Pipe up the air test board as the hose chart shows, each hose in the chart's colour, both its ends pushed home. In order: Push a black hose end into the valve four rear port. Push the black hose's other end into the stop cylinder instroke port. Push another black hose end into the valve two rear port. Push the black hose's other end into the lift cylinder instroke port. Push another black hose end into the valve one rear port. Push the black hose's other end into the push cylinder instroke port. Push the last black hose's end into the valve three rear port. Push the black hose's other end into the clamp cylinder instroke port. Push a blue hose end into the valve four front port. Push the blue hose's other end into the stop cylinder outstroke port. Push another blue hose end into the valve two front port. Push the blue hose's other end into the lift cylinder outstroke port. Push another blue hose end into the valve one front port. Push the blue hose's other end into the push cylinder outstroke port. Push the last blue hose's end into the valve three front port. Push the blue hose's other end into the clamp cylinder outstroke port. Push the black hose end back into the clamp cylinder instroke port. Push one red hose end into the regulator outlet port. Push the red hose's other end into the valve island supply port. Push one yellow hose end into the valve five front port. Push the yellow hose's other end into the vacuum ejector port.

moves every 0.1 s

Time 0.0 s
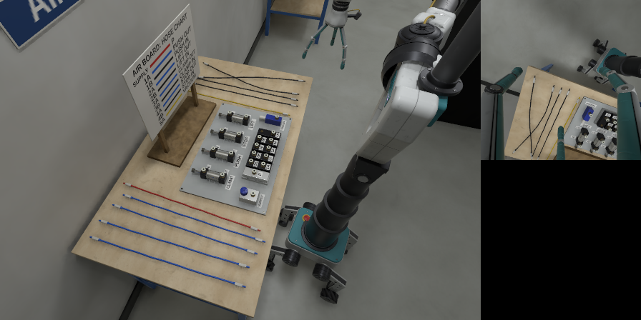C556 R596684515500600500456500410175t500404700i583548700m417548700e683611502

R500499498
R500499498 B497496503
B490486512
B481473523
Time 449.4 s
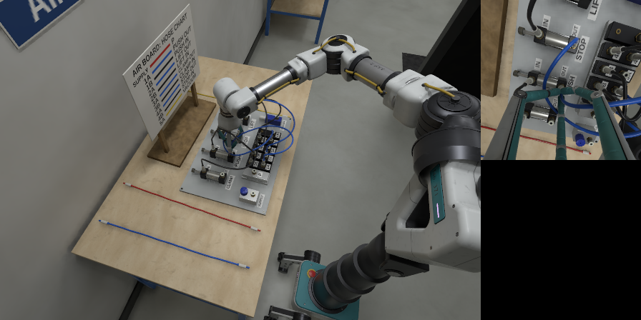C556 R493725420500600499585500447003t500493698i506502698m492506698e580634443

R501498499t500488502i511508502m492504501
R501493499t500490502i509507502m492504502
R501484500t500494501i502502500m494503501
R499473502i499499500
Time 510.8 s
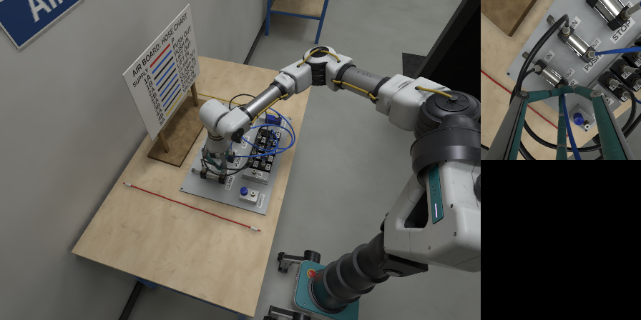C556 R484723394499600500599500488001t500495699i507499699m493507700e566638435

R500505497t500510496i485496495m515488493
R500507497t500513495i481494493m519486491
R500509498
R501512498
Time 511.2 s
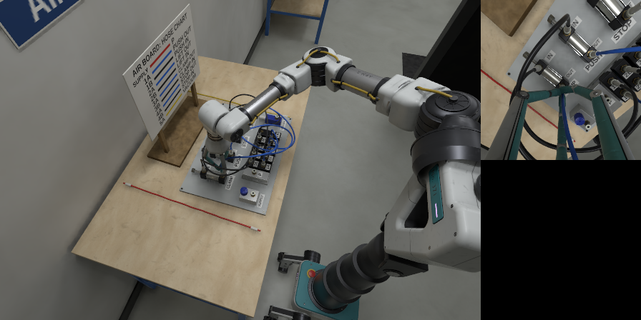C556 R484723394499600500599501488001t500496699i507498698m494507700e566638434

R502515499t500513495
R503517499
R503519499
hold
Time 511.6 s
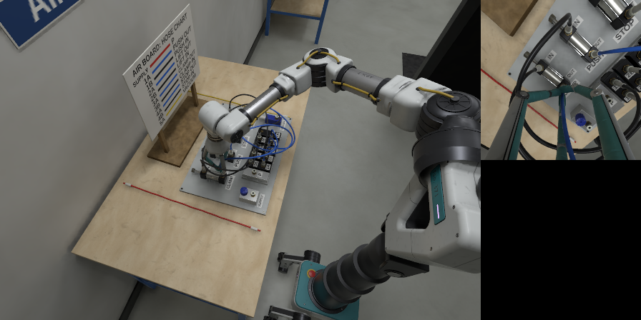C556 R483724393498600500599501488000t500496699i508497697m496506699e565639434

hold
hold
hold
R506514502
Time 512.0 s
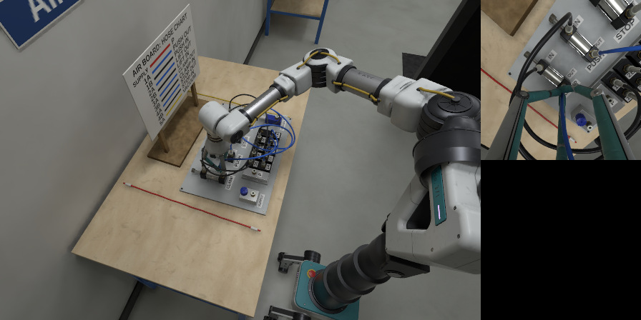C556 R483724393498600500599502488000t500496699i508497697m496506698e565639434

R507512502
R507513502
R505514501
R505516501
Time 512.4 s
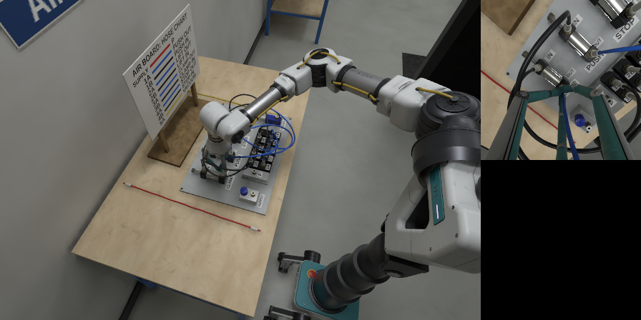C556 R484725393499600499599501488000t500496699i508496697m496506698e566639434

R505519501
R504520501
R504521502
hold
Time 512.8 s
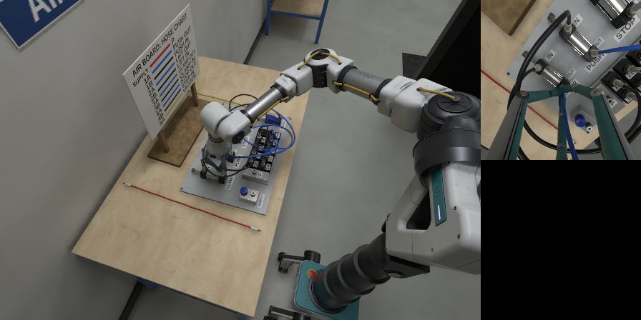C556 R484725393498600499599502488000t500496699i508496697m496506698e566639434

hold
hold
R505513502t500512495i483496495m515488493
R505507502t500505497i490500498m507493496
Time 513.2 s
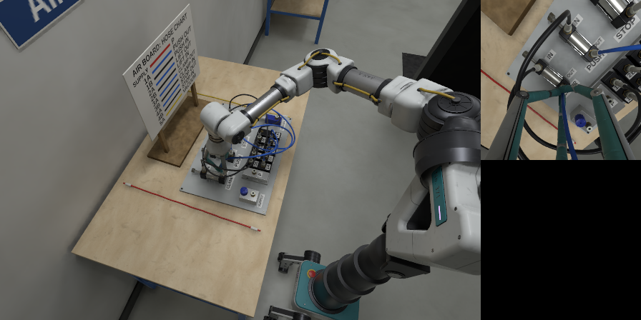C556 R484725393498600499599502488000t500496699i508496696m496505698e566639434

R504503502t500494500i502507502m495500500
R504500502t500488501i508511503m489504502
R504498501t500488501i510512504m488504502
R502494500t500493501i506510503m491504502
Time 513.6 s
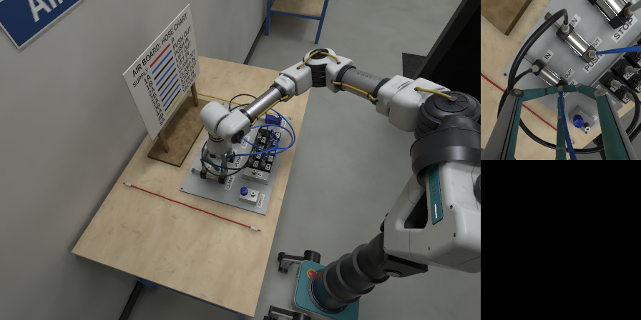C556 R485726394500600499599500488014t500486699i512503699m488507699e567639435

R501486500i501504500m497501500
R501479503m501500500
R501469508t500501500e504483507
R502460512
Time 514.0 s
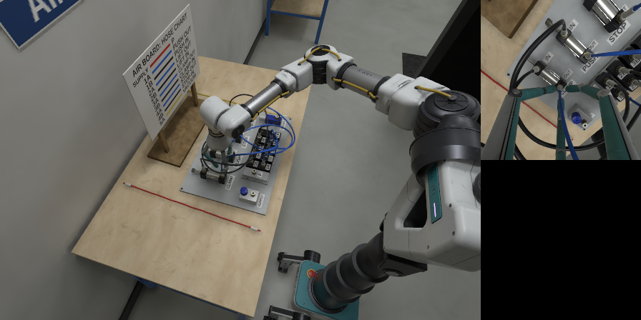C556 R485720396500600499599500487023t500482700i515509699m485509700e567636436

R502450515
R503443516t500497500i502501501m498501500
R503435515t500493500i505503500m494503499
R504430512t500494500m492503499
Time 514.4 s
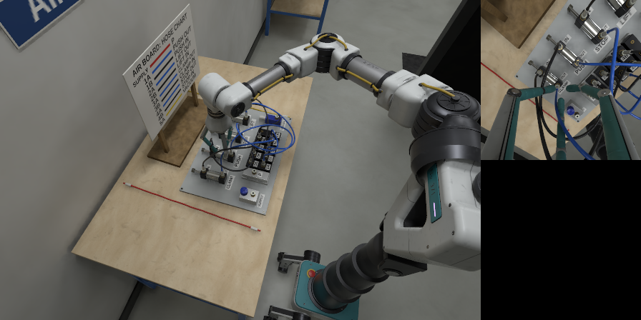C556 R485702402500600500599500487027t500479700i518510700m484509699e570628439

R503426505500502500500m492504500e501467504
R503424496500505500500t500504500i497498500m499502501
R502429485500513501500t500505500m501501501
R500454479500522499500t500505500i496498500m504497500
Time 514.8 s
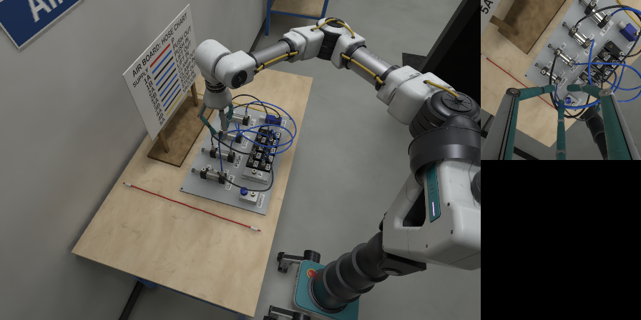C556 R487679403499600500598501481029t500480700i518510699m481512701e570617440

R493476473499532499500i499499500
R492490468499539499500t500507498i492495498m508495497
R493498464499544500500t500501500i499499500m502499500
R494501463500547500500t500503499i497499499m504498499e481498487
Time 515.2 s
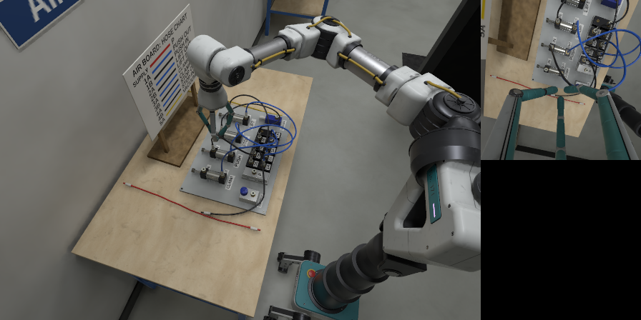C556 R484673393500600500582500443015t500486699i512507698m488506698e564615436

R493503462500548500500t500498501i502502501m498502501
R493503461500548500500i501501501
R493503461500548500500
R493503461500549500500
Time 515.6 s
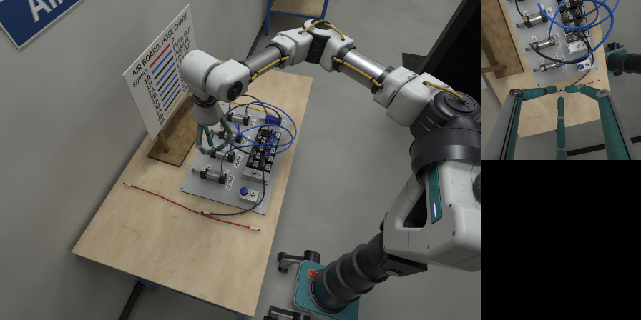C556 R481674380500600500538500408019t500484700i514508699m486508699e557615431

R493503461500549500500
R493503461500549500500e480499482
R493503461500548500500
R493502461500548500500
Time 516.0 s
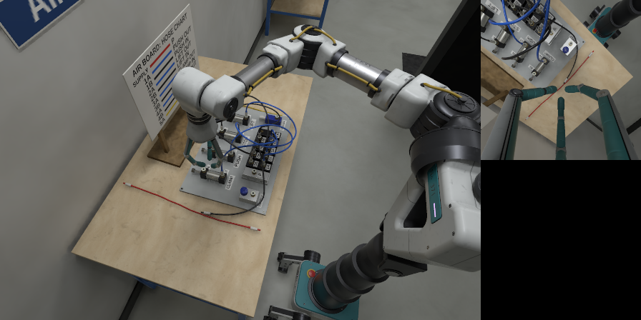C556 R479675367500600500482500402019t500484700i514508699m486508699e549615424

R493503461500548501500
R493503461500548501500
R493504461500548500500
R493505462500548500500e483500478
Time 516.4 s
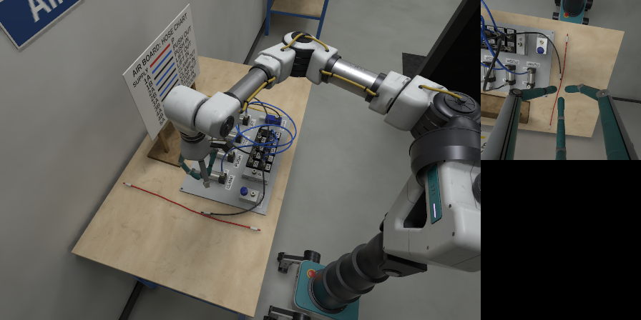C556 R476677355500600500432500427019t500484700i514508699m486508699e542615416

R493512465500547498500
R494521469501546496500
R496538476501544491500
R498553482501541488500
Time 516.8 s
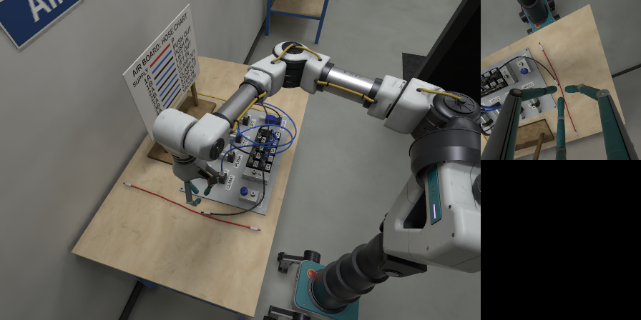C556 R474684344505600500404505473019t500484700i514508699m486508699e536618407

R499566489500538485500
R501571496500535484500e492536478
R504565508500530485500
R508555518500524488500
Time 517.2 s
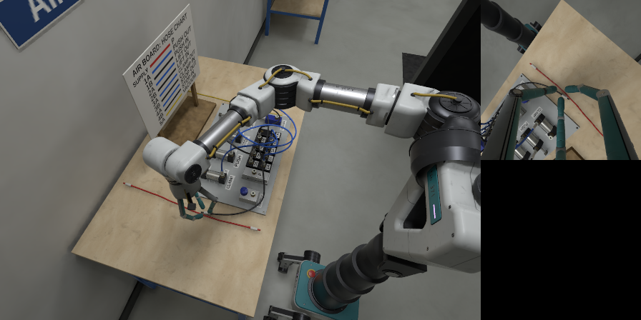C556 R475706342523597494404524515019t500484700i514508699m486508699e533629399

R511539528500516492500
R512525532500509496500
R510512527
R507505518
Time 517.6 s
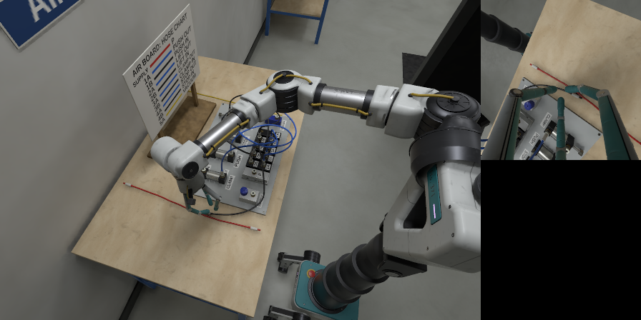C556 R478717352529595490409531529019t500484700i514508699m486508699e537636404

hold
hold
hold
R503502499502505501500
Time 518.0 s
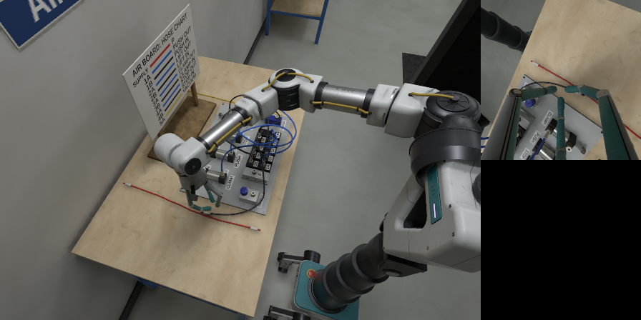C556 R479718354529595490409531529019t500484700i514508699m486508699e538636405

R506506500503510502500t500505498i494496498m505497498
R510511502504517504500t500501500i499499500m501499500
R513514503505522505500t500504499i495497499m505497499
R515516503506526506500t500498501i502501501m498501501e519506524
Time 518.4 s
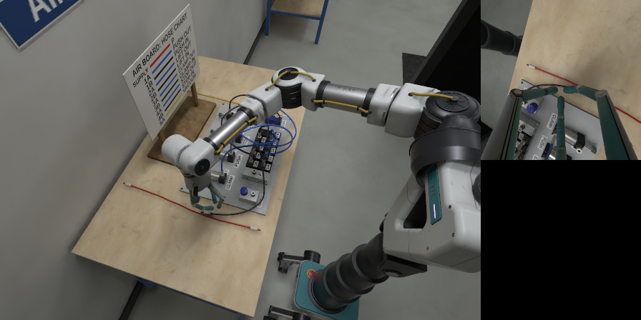C556 R481721355524597490414526545013t500487699i511506699m489506698e541638410

R517517503507528507500m498501501
R517518502507529507500
R518519502507529507500
R517519502507529507500
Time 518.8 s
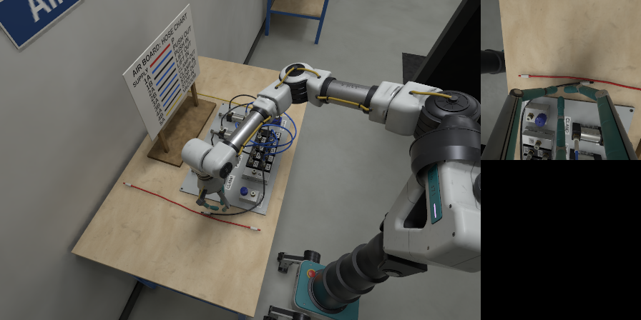C556 R486728356513599492433515572016t500485699i512507699m488507699e548640418

R517520502507529507500
R516521501506528507500
R514520501506526506500
R511521500505521505500e510513504
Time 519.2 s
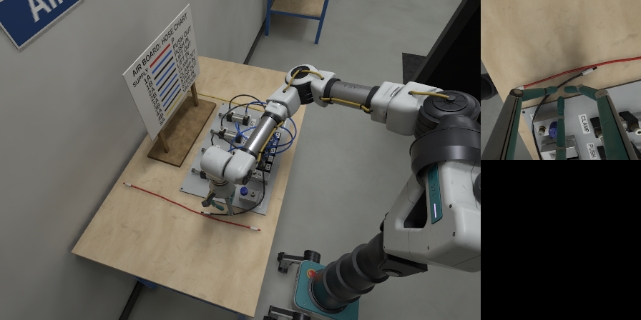C556 R491735357503600497459504591016t500485699i512507699m488507699e554646422

R508522500504515503500e506511501
R505520499502508502500
R503517499501504501500
R502512499
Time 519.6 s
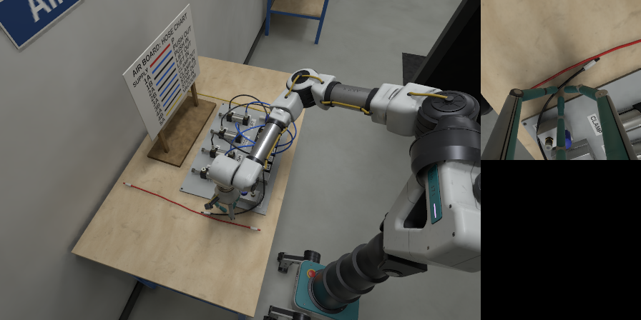C556 R492743358500600500472500596016t500485699i512507699m488507699e555649421

R501507499
hold
hold
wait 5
R501501498
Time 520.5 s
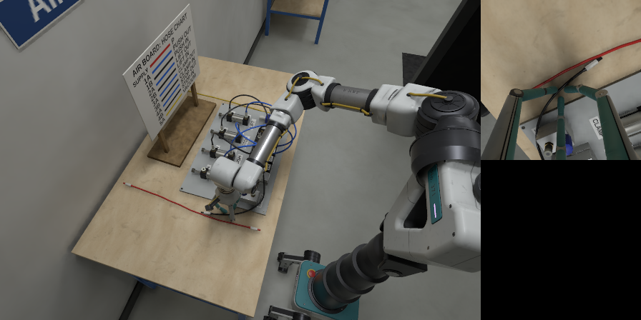C556 R492745358500600500472500596016t500485699i512507699m488507699e555650421

R501503498t500503500i498499500m502499500
R501503498t500505500i496498500m504498500
Rt500505500i496498500m504497500
Rt500505500i495497500m504497500
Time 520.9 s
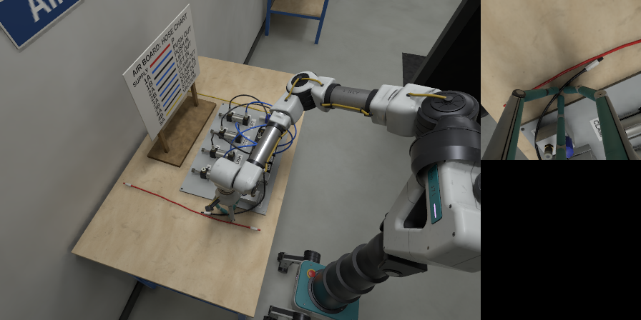C556 R492746358500600500472500596010t500489700i511507700m491505699e555651421

Rt500506500m504498500
Rt500506499i495496499m504498500
Rt500507499i494495499m505497500
Rt500503499m506496499
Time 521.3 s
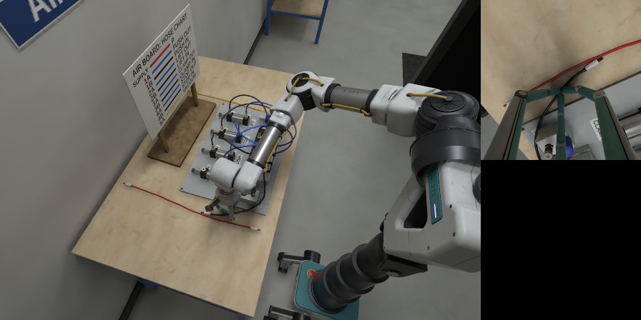C556 R492745358500600500472500596007t500491701i510507701m493505701e555651421

Ri493495499m507496499
Ri493495499m503498499
Ri493495499
Ri492495498
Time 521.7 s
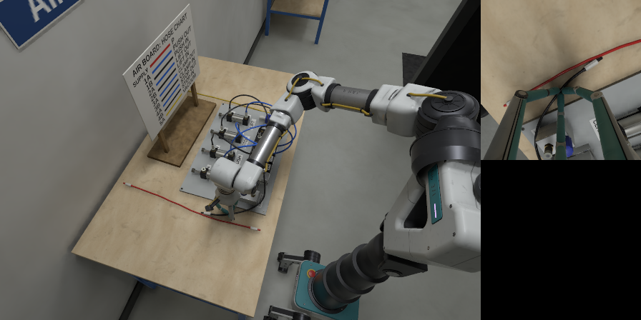C556 R492745358500600500472500596005t500490701i507505701m493504701e555651421

Rt500508497i491494496m510494496
Rt500513495i485490493m516491493
Rt500518493i480487490m521488490
Ri480487490
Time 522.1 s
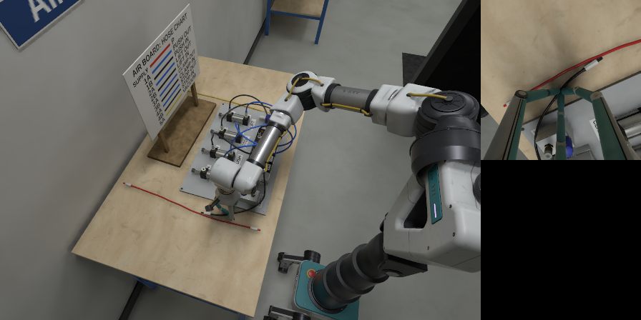C556 R492745358500600500472500596002t500491700i505505700m494503701e555651421

hold
hold
R502495499
R502490498
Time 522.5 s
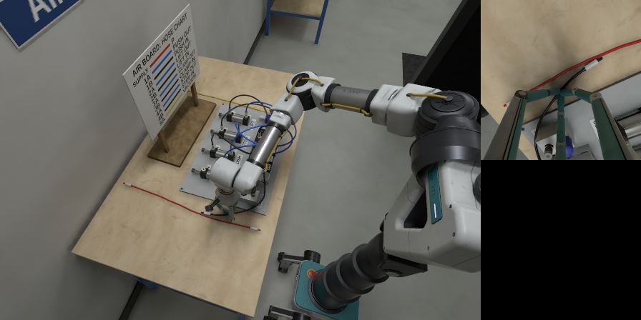C556 R493745358500600500472500596000t500492700i502504699m494503701e555651421

R504481497500497500500
R507474494500494500500
R514468490500487500500
R521466486500480500500
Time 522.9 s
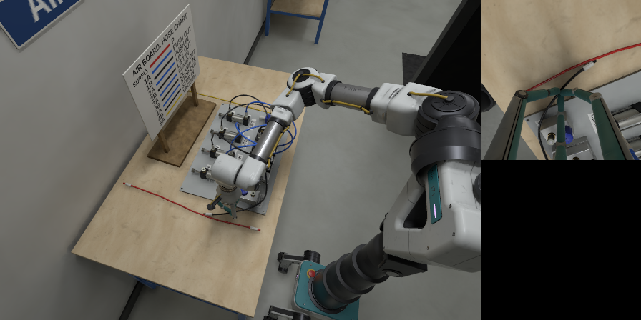C556 R495738356500600500466500594000t500492700i502504699m494503701e556648423

R525467483500476500500e500481508
R525471483500476500500e499482506
R520479487501482499500
R513487491500488499500
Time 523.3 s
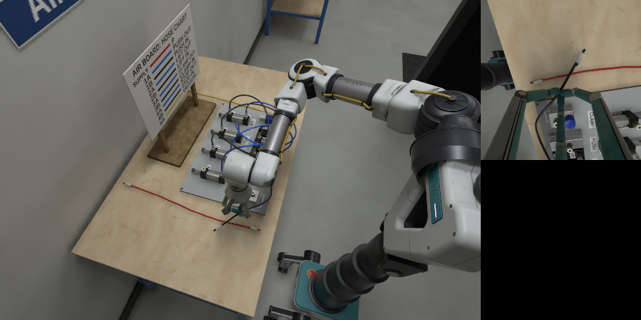C556 R502728351499600500443500582000t500492700i501503699m494503701e555642425

R506493495
hold
hold
hold
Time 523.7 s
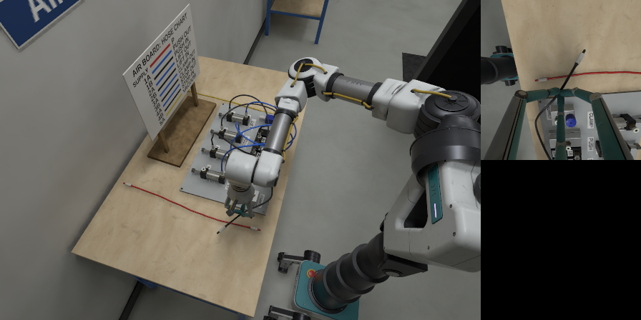C556 R504727350500600499438500579000t500492700i501503699m494503701e555641425

hold
hold
hold
R507498499501494500500
R514498499501488500500
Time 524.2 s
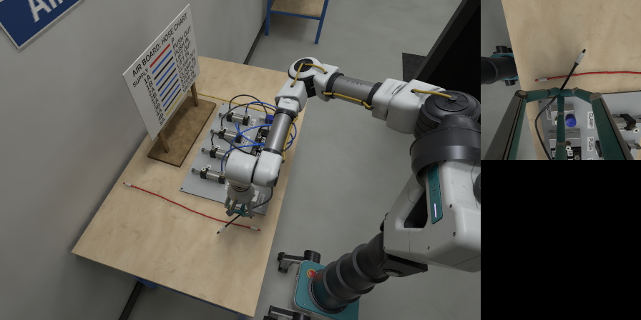C556 R504727350500600500437500578000t500492700i501503699m494503701e555641425

R523497499500479500500
R529496498500473500500
R534496498500468500500
R537496498500465500500e513491514
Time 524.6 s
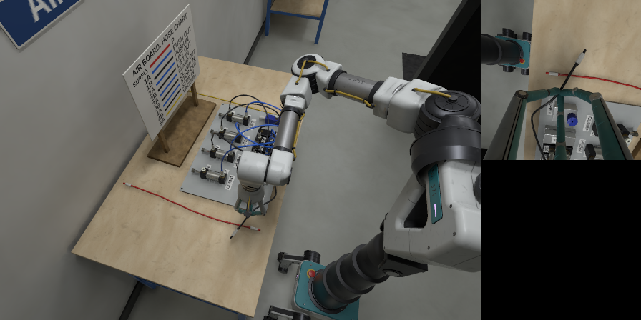C556 R513726350500600500418500557000t500492700i501503699m494503701e558640428

R538496499500464499500
R539497500500464498500
R538499502499464496500
R537503505499465493500t500516494
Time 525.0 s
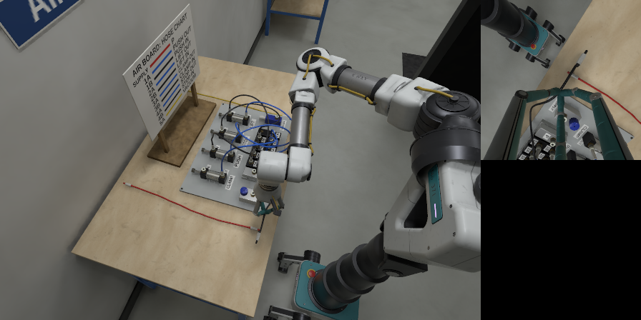C556 R524725350501600500403501523000t500493700i501503699m494503701e563637432

R537508511498466491500
R536513515497467489500
R537517518496467489500e520495515
R537519520495468489500
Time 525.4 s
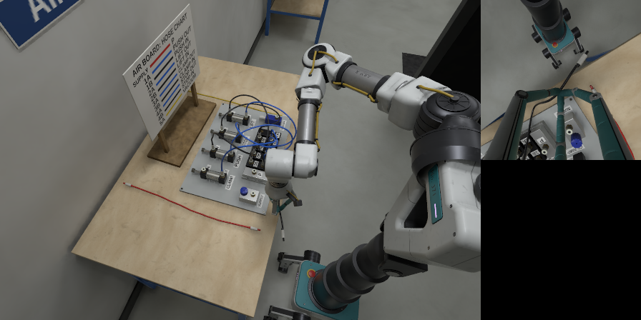C556 R539729355513599499403512478000t500493700i501503699m494503701e568636436

R536520521493469491500
R535521521493471492500
R532523520493474494500
R529525520493478497500
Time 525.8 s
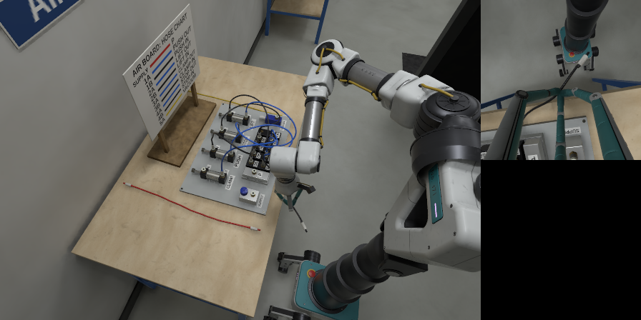C556 R552736362523597497418518445000t500493700i501503699m494503701e576637441

R524527519494482500500
R522528518495486502500
R518526516496489503500
R514522513497491503500
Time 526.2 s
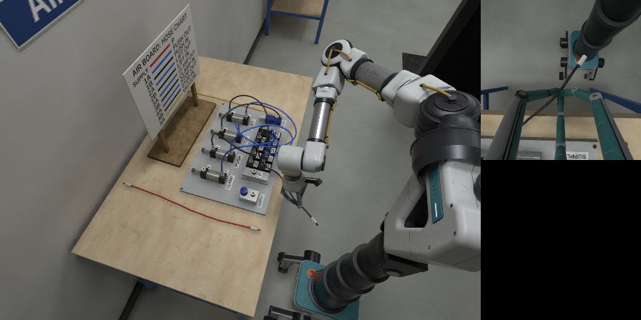C556 R559745368523597495429513431000t500493700i501503699m493503701e586639444

R510515508498494503500
R507509505
hold
R501500500500499501500
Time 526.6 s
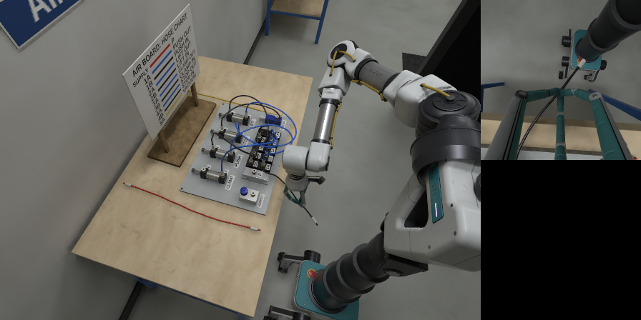C556 R562750372521598494434510426000t500493700i501502699m494503701e590640446

hold
hold
hold
hold
